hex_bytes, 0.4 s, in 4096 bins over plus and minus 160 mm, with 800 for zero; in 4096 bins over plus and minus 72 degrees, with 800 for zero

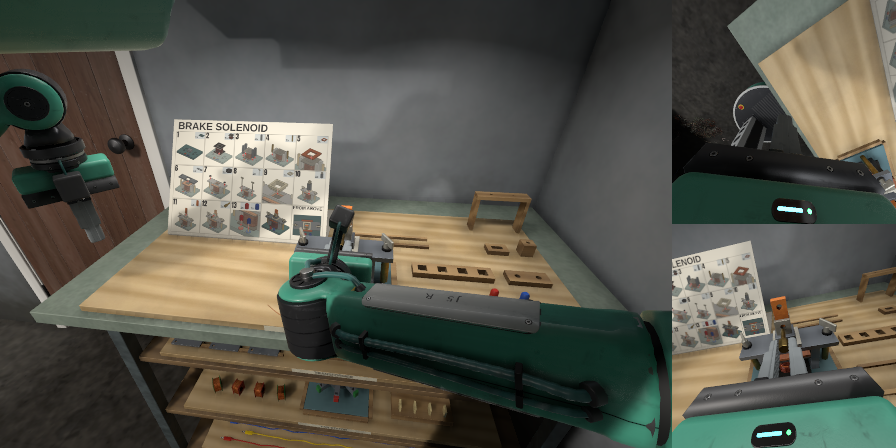R 7 299 431, 14 26 96, 99 0 -14, 14. L -401 270 432, 1 100 1, 75 -1 66, 0. Base. Camera 448, 0 50 86, 100 0 0

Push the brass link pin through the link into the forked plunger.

81680B852800800800FFF800800800800800800FFF800800800
